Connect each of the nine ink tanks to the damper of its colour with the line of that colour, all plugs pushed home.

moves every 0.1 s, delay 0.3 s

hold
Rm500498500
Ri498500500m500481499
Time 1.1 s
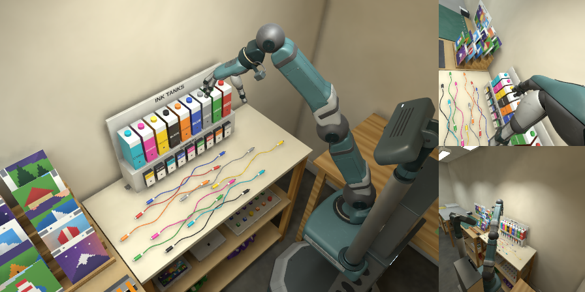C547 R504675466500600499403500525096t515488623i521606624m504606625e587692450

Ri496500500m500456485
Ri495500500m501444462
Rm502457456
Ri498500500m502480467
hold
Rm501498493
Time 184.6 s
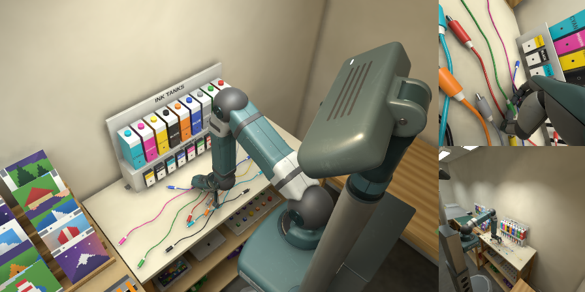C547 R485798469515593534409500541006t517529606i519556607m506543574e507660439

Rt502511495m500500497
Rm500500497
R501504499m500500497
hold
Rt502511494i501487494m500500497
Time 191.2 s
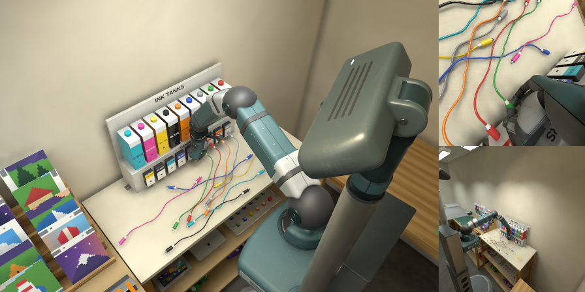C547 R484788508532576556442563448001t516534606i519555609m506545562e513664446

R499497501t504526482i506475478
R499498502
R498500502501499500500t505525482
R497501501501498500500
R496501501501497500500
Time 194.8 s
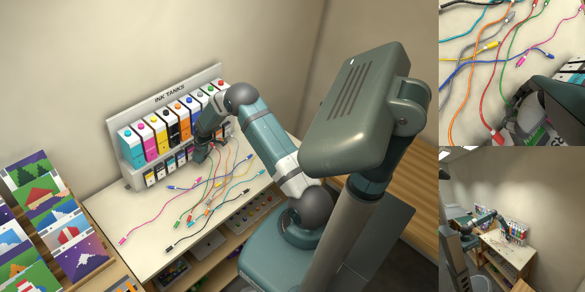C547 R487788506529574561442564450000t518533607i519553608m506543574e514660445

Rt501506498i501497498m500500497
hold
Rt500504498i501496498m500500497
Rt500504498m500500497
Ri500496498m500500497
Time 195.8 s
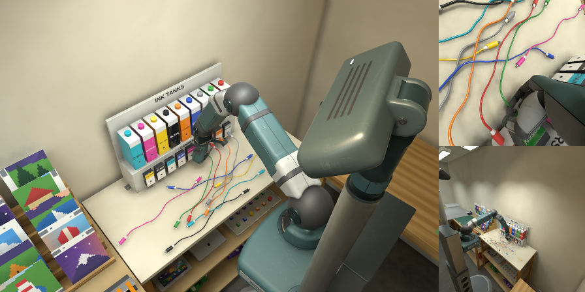C547 R487788506529574561442564450000t518535606i519550607m506544568e514660445

R498497501m500501498
R497497503m500501498
R496499504t501509496i499492495
R495499505t500510495i498492494
R494499507t501511494i499490493
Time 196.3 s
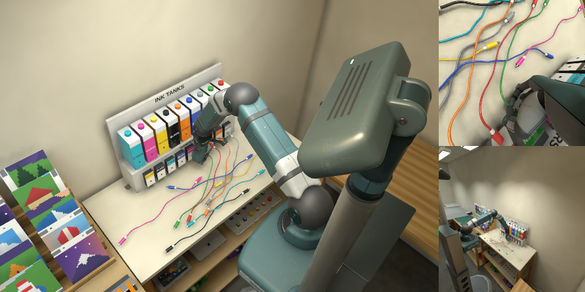C547 R486788506529574561442564450000t518536606i522549607m506544564e514660445

R493499509t501513493i502488492
R492498510t501514492i502486491
R490497511t501516491i503485490
R490497512
R491498511i503485489
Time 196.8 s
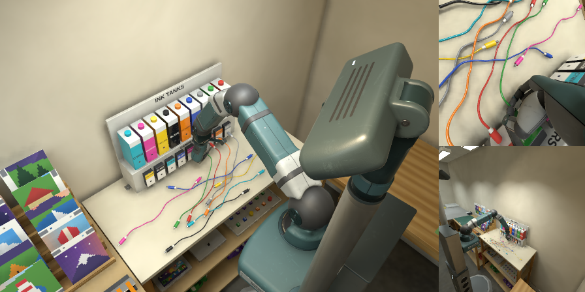C547 R486787506529574561442564450000t518536606i520550607m506545563e514661445

hold
hold
R497498505t499514493i503488491m500500501
R502499500t498506497i501499496m500499505
R502500499t497495501i498512500m500499508
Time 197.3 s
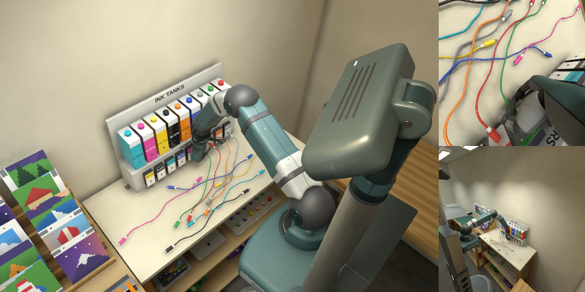C547 R485787507529574561442564450000t521535606i520550607m506545563e514662445

R501500500t497491502i498516500m500499509
Rt497490503i497517501m500500506
R501499499t499494501i499509501m500499503
R499492495500500500500t500498499i500502500m500500502
R496485491i500499500
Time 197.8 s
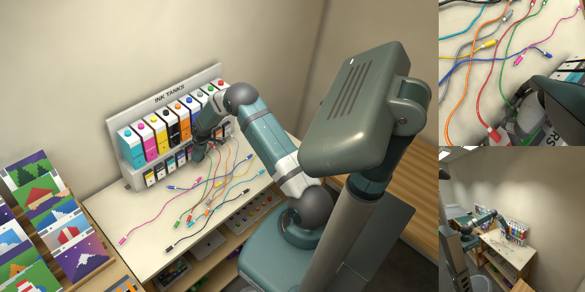C547 R485787507528574562442564450005t518532606i519559607m506543570e514660445

R494480486501502502500
R493479482502505503500
R494484483502508505500
R495490485502511506500
R495495487502513507500
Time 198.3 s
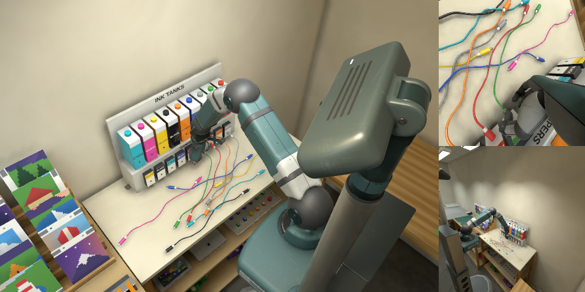C547 R484780502528573562439564452014t517526606i517567608m506543574e514654442

R496498488502513508500
R497500490502514508500
R498501490501514508500
R498502491501513508500
R498503491501513509500
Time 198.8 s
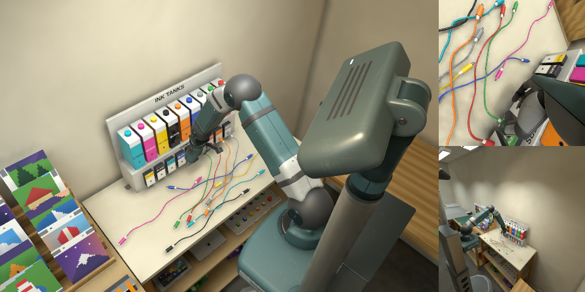C547 R481777494532575558423556470014t517526606i517567608m506543574e514647436

R498504491501513509500
R498504491501513509500
R498504492500513510500
R498505492500513510500
R499506492500513510500
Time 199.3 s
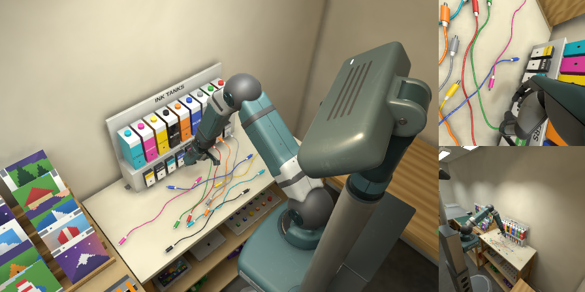C547 R481778489533579552411544490014t517526606i517567608m506543574e513645435

R499506492500512510500
R499506492500512510500
R499506493499512510500
R499507493499512510500
R499508493499511511500
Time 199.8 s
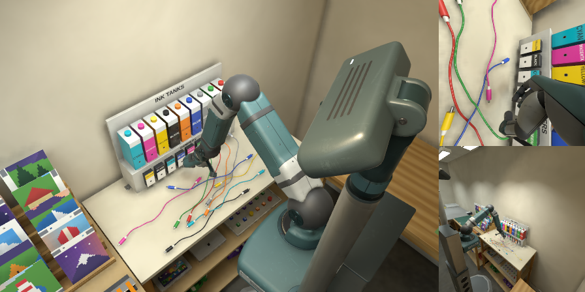C547 R479781484529585543404525516014t517526606i517567608m506543574e513646434

R499510492499510510500
R499511493499509510500
R500512495499507508500
R500511497499505505500
R500510498499503503500
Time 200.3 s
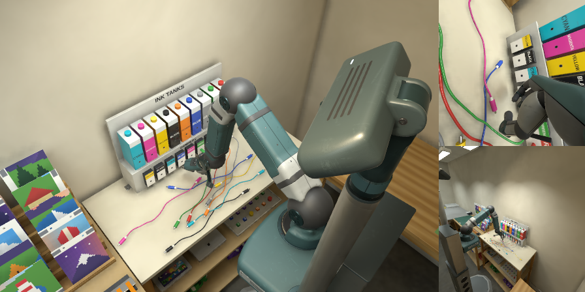C547 R479786480520591536407506536014t517526606i517567608m506543574e511649436

R500508499
R500505499
hold
hold
hold
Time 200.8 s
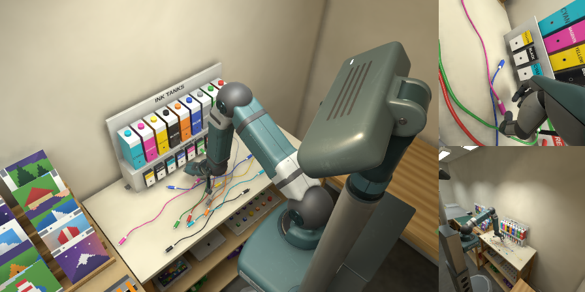C547 R478792479516593534409500542014t517526606i517567608m506543574e509655438

R499506500
R499512499501500501500
R500514499
R500512500500500500500
R500510500
R500507500
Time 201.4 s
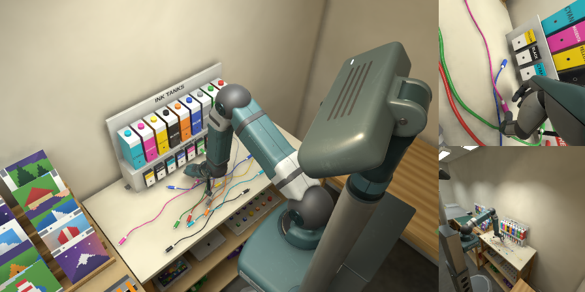C547 R478794478516593534409500542014t517526606i517567608m506543574e508658439

hold
hold
Rt501500502
hold
Rt501499502i501495500
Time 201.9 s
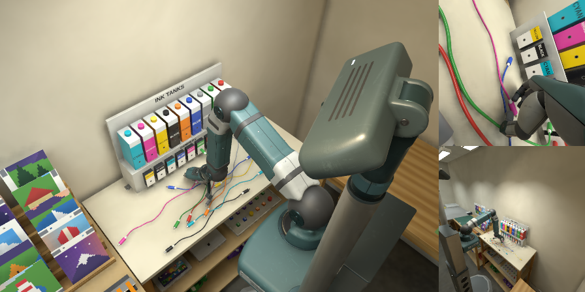C547 R478798478516593534409500542014t516527605i517567608m506543574e507661440

Rt501499501
Ri501495500
Ri500495500
Ri500495500
Ri500495500
Ri501495500
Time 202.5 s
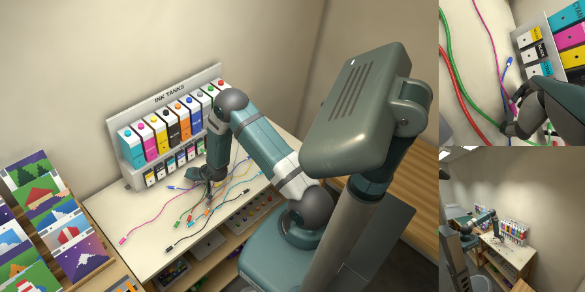C547 R478798478516593534409500542011t516527605i518562607m506543574e507661440

Ri501495500
Ri501495500
Ri500496500
Ri500496500
Ri499500500
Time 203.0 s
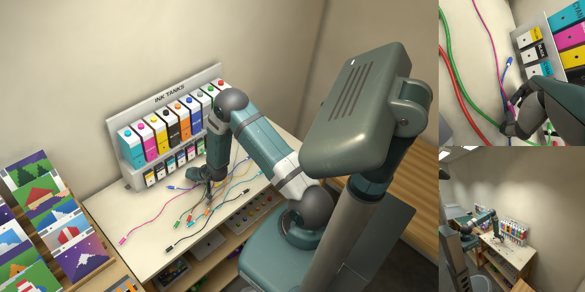C547 R478798478516593534409500542008t516527605i519555607m507543574e507661440

Rt501504500i501496498m500500499
Rt502510498i502492495m500500497
Rt502513496i502489493
Rt502512496i502488493m500500497
Rt502511495i501486492m500500497
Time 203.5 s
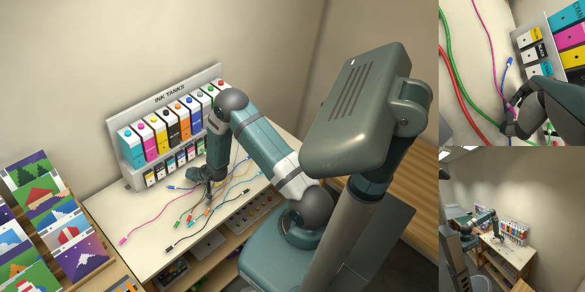C547 R478798478516593534409500542005t516528605i519552607m507543574e507661440

Rt503511495i502485491m500500497
Rt503511494i503484490m500500497
hold
Rm500500497
hold
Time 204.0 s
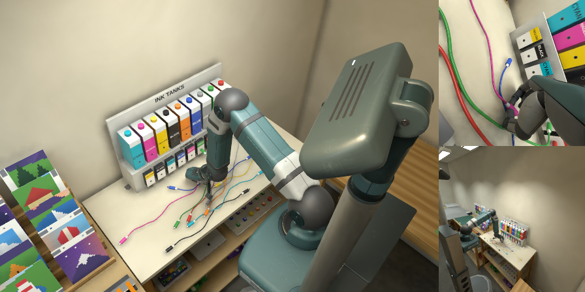C547 R478798478515593534409500542001t516533606i519554609m507543569e507661440

hold
Rm500500497
hold
R500502502
R500500502m500501499
R500496502
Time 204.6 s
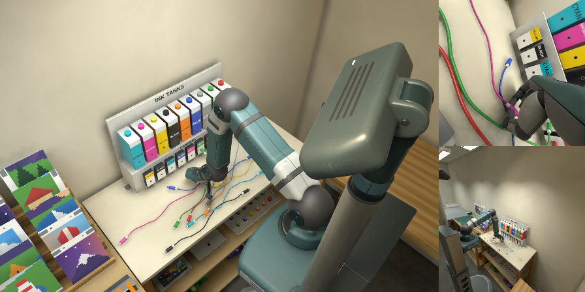C547 R478798478515593534409500542001t516533607i519554609m507543564e507661440

R500491502
R501486501t502510494i503484490m500501500
R501484500t502506496i503488493
R500485500t501504497i502489494
R500488500
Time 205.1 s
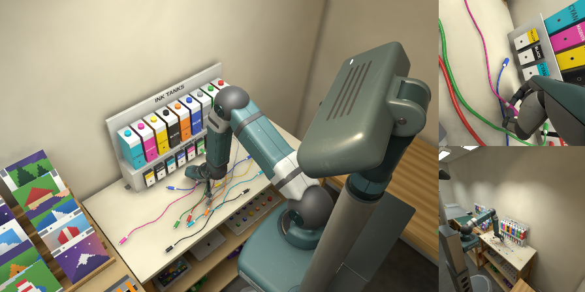C547 R478795478516593534409500542001t517533607i519554610m507544563e507659439

hold
R501498500i501489493
hold
R500500501
hold
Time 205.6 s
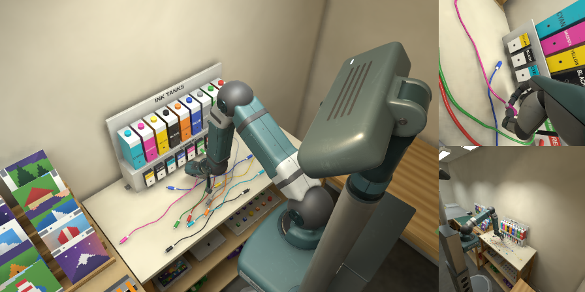C547 R478789478516593534409500542002t517533607i520554610m507545563e509653437

R501499501t502506496i500488492
R506496504500502500500t502510493i501484489
R511492507500504501500t503512493i502483488
R515488509499505501500
R517484510498506501500t502512492
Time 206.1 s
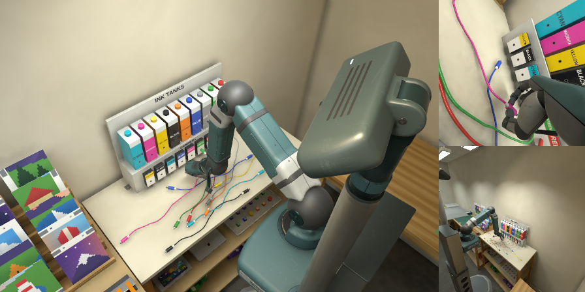C547 R479789479516593534409500543002t517533607i520554610m507545563e509652437

R517480510498507502500
R517477510498508502500
R518473511498509503500
R518470511497511504500
R518468511496512504500
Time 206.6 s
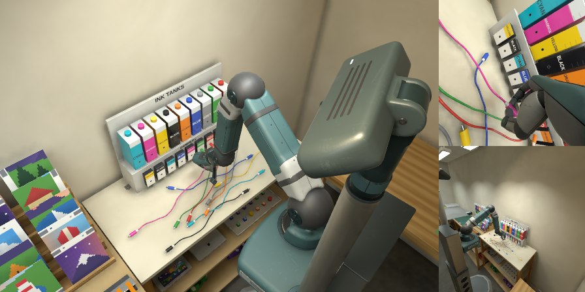C547 R486781483517594531414499551002t518533607i519554610m507545563e516646437

R517466511496512505500
R516465509496512505500
R514464508496512506500
R511463507496512506500
R509462505496511506500
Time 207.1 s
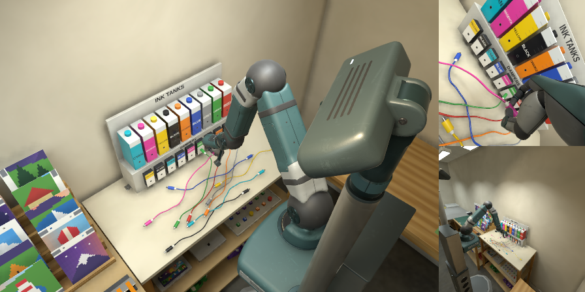C547 R496763488514597520428496570002t518533607i519554610m507545563e527633431

R506461503496511506500
R503461501496510507500
R501461501496510507500
R501462501496510507500
R501462501496509506500t500512492
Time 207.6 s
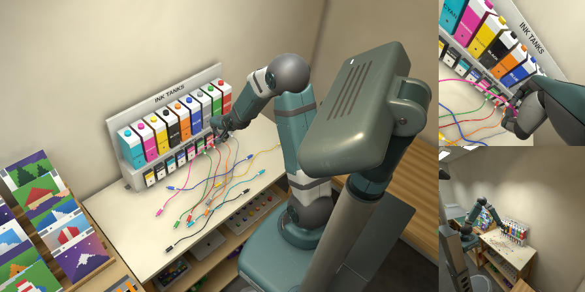C547 R500742490506599511446494584002t518533607i519554610m507545563e537620419

R499464500496507505500
R493470496
R486477492499498501500
R482483489500495500500
R479488487500494500500
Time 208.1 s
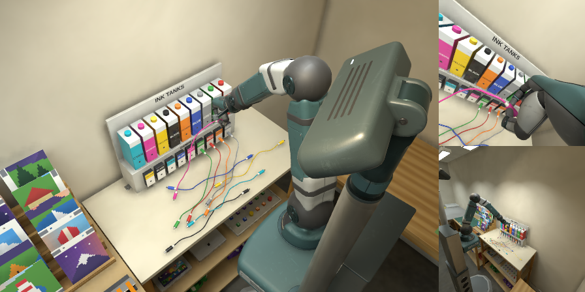C547 R499722490495600504460495592002t518533607i519554610m507545563e544613405

R478492487500494500500
R478494487500495500500
R479495487500495500500
R480494487500495500500
R485487484500496501500
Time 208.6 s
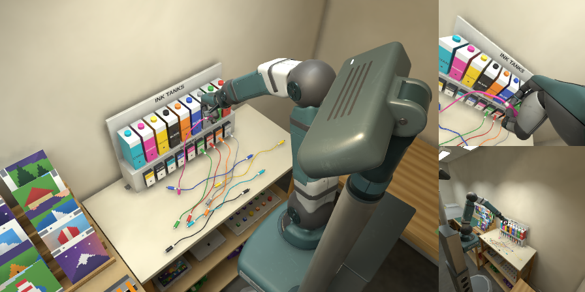C547 R490715485495600503453495588002t518533607i519554610m507545563e545611398

R490479480500497501500
R493476477499496500500
R493476477499496500500
R491480476500496500500
R490485473500495500500
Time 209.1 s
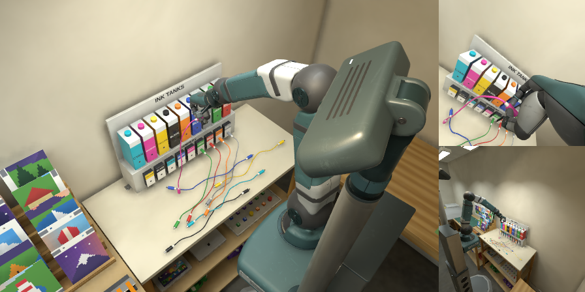C547 R482707475494600503445494583002t518533607i519554610m507545563e546609392

R488490466499493500500
R486494460499492500500
R484497457499491500500t500513491i504482487
R484500457500490501500t500516489i505480485
R485504463500491501500t501519487i505477482
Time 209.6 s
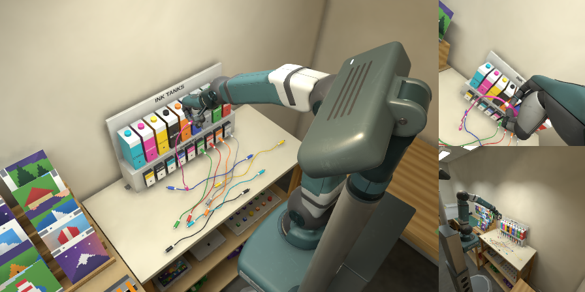C547 R477699462494600502438495578002t518533607i519554610m507545563e553608382

R487508469499493500500t502521486i506475480
R489512474499494500500t504522484i507474477
R490515476499494500500t505524482i507472474
R490516476499494500500t505521485i506474477m500500499
R490515479500495501500t504517489i505477482m500501498
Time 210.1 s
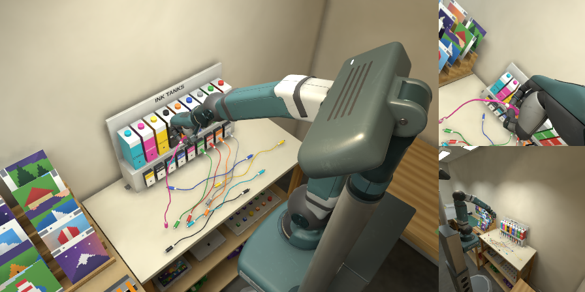C547 R470700441493600500425495566000t515534607i519554610m507545563e558608377

R494509487500497500500t504513491i504480485
R498503494t503510493i503483488
hold
R499499499500500500500t503510493m500499501
hold
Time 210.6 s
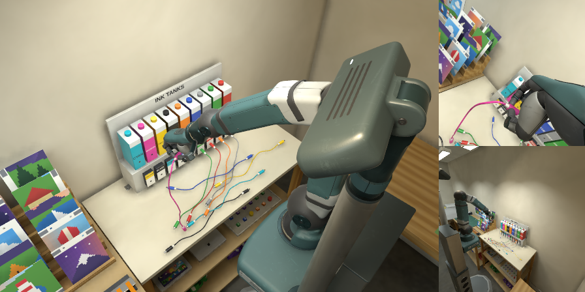C547 R466707432493600499420495559001t514534607i519554610m507546561e557607378

R500500500
hold
hold
hold
hold
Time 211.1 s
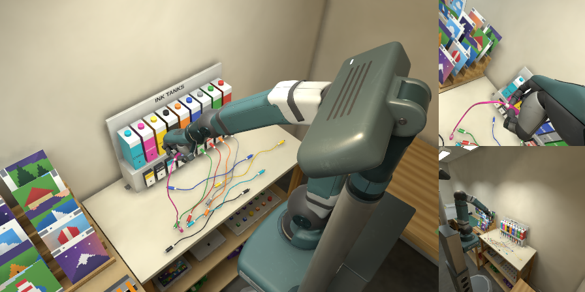C547 R466707431493600499420495559000t515534607i519554610m507545562e557607378

hold
hold
hold
hold
hold
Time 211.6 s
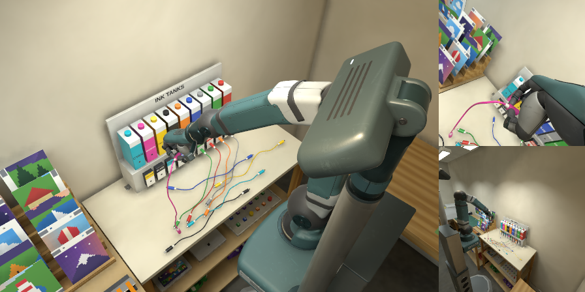C547 R466707431493600499420495559000t515534607i519554610m507545562e557607378

R497502500t504511493m500500501
R494505500
R493507501500499500500
R494506501
R495506500
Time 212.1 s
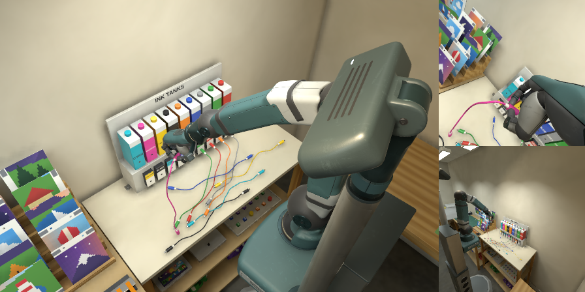C547 R465708431493600499419495559000t515534607i519554610m507545562e556607378

R495506500
R495506500500499501500
R495507500
R495507501
R496506502
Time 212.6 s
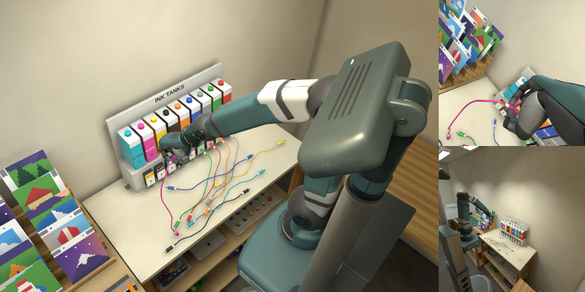C547 R462711432493600499419495558001t515534607i519554610m507545563e552608381

R505506505500502500500
R515507509500504500500
R524510514499506499500
R530514518498508497500
R535519522497510496500t504512492i503482486
